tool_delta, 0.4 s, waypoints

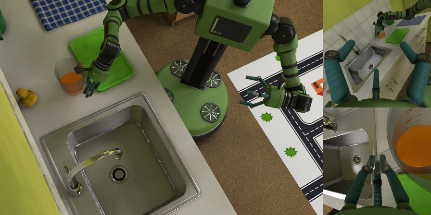R -101 1516 641, -37 78 -51, -79 3 62, 16. L 500 1311 602, -98 7 20, 20 -2 98, 102. Camera 2550, 13 92 36, 99 -14 0

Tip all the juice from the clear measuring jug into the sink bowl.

R493388478526498484484 L500501499500500500500
